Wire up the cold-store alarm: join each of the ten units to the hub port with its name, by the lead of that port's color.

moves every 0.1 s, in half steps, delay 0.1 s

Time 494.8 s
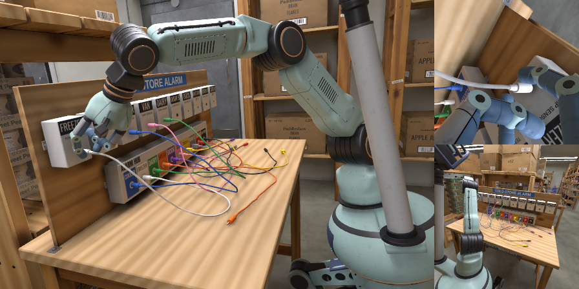C514 R428536401445581520424442528033t500528602i520511647m480511646e538489432

Ri494497498m506497498
R500500500
Rt500500499i494497497m506497497
Ri494497497m506497497
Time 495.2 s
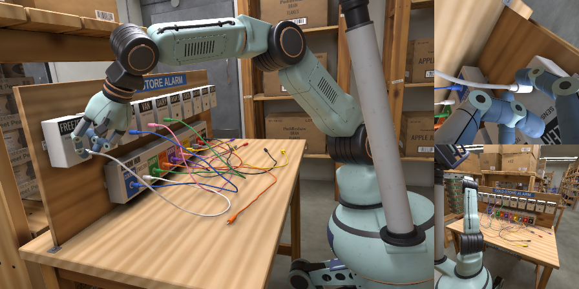C514 R428536401446582520424442528027t500528603i516509646m484509645e538489432

Ri494497497m505497497
Ri494497497m505497497
Rt500500501i495497497m505497497
Ri495497497m505497497
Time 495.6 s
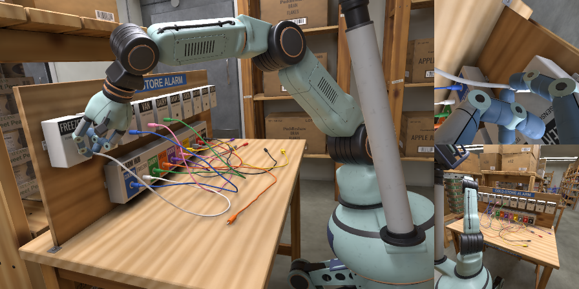C514 R428536401446582520424442528018t500528602i510505642m490506642e538489432

Rt500499500i495497497m505497497
Rt500499500
hold
Rt500499499
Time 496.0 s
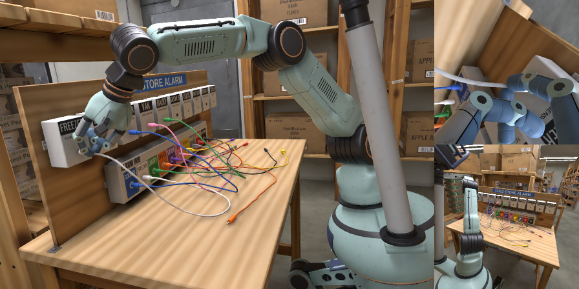C514 R428536401446581520424442528015t500527602i508504641m491504641e538489432

R500500500t500500498i496499498
R490496504
R481494507
R472494508i496501498m505501498
R467494511i496502499m504503499
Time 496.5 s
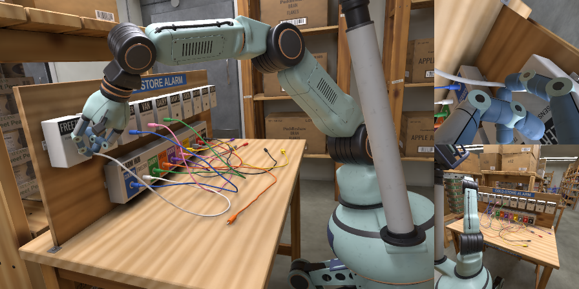C514 R427535402446582520423442528014t500527600i509501641m491501641e536490432

R463494516t500500498i498506501m502507501
R460496518501500502500
R468502513
R476504510t500499498
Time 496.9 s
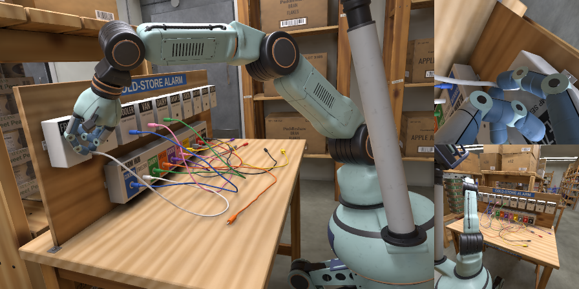C514 R422534403446582520423443528020t500527599i508491636m489491636e532495430

R493506507t500500499
R506506501
R515506498t500500501i499507503m502508503
R518506495t500500502i498504501m502504501
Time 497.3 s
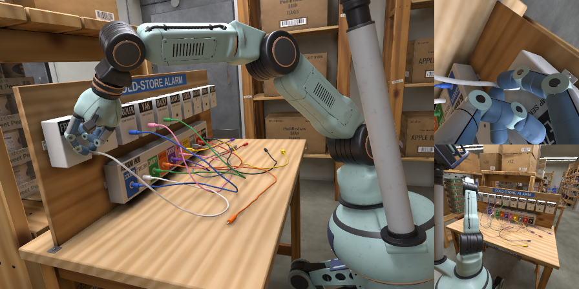C514 R423534403446582520423443528017t500527597i509494638m490494638e533493430

R512504497i496500499m502500499
hold
hold
hold
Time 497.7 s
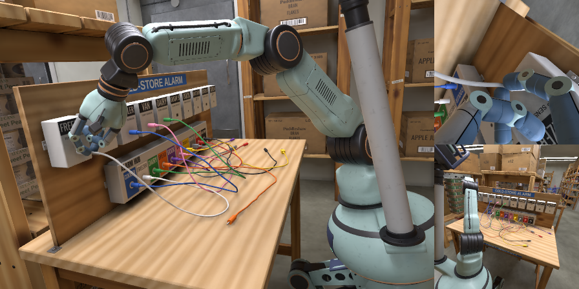C514 R425535402445581520424442528014t500527599i508499640m491499639e536491431

Rt500499499i504502501m496503501
Ri504502500m497502500
Rt500500499m497502500
Ri503503500m497503500
Rt500501500i506506503m494507504
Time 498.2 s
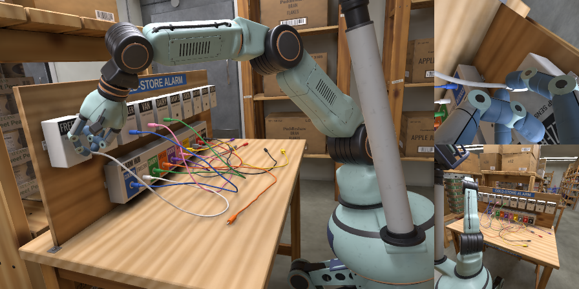C514 R426535402446581520423442528018t500527598i511501640m488500639e536490431

Rt500501501i506507504m495508504
Ri505507503
Ri503505502m498504502
Rt500499499i502503502m499503502
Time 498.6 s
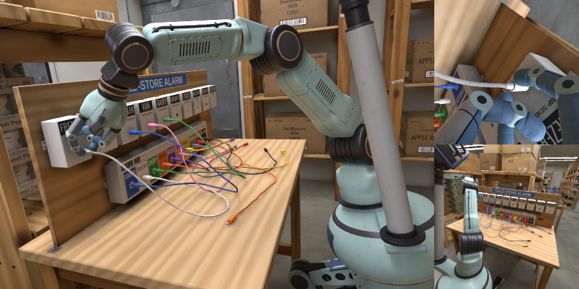C514 R426535402446581520424442528028t500528599i517509644m483508643e536490431

Rm499502502
Ri501501502
Rt500500499i501501502m499501502
R502496499t500502504m499501502
R508480497
R516464495500498500500t500501504
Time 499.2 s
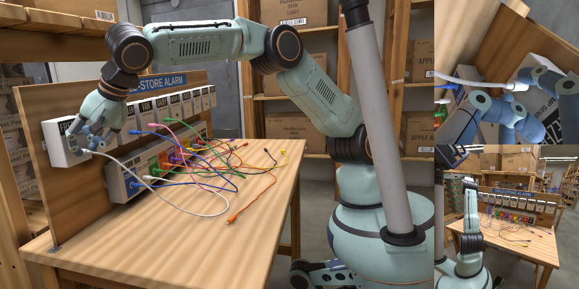C514 R426535402446581520424442528032t500527599i520511647m481511646e536490431

R523456495500490500500
R526458496500482500500
R531472500500474500500
R534486502500468500500
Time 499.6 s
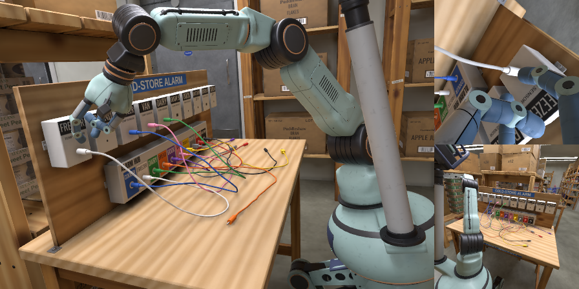C514 R430526401444581516422442522033t500528602i520512647m481511647e540486434

R540496508500466500500
R548504508499464498500
R555512508499464498500
R559518510499466498500
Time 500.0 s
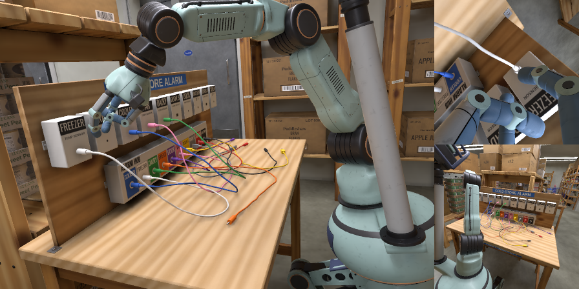C514 R439525402442581502419442502033t500528603i520512647m481511647e551478443

R564524512499466498500
R566528511499466498500
R567532512500466500500
R570536513500466500500
